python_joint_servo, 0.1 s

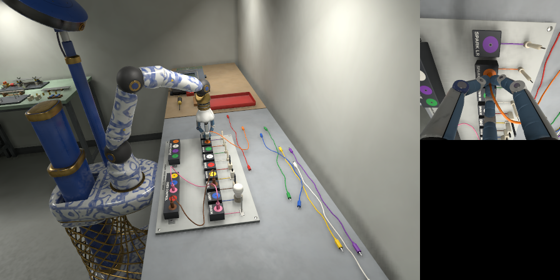R joints 25 19 53 105 -18 64 63, 453 132 82, 1 0 -100, 88 -48 1, 2, tips 0 -8 147, 7 4 147, -9 5 147. Torso joints 432. Base. Camera 412 -934 702, 4 85 -52, 99 -9 -7
arm.servo_j([0.442, 0.339, 0.931, 1.835, -0.309, 1.113, 1.099])
arm.gripper.move(0.002)
arm.move_thumb(0.000, -0.008, 0.147)
arm.move_index(0.007, 0.004, 0.147)
arm.move_middle(-0.009, 0.005, 0.147)
torso.move(0.432)
base.move(0.000, 0.000, 0.000)

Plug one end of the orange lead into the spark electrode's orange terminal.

arm.servo_j([0.436, 0.351, 0.925, 1.839, -0.318, 1.106, 1.104])
arm.gripper.move(0.000)
arm.move_thumb(0.000, -0.002, 0.144)
arm.move_index(-0.002, -0.001, 0.142)
arm.move_middle(-0.001, 0.001, 0.143)
torso.move(0.431)
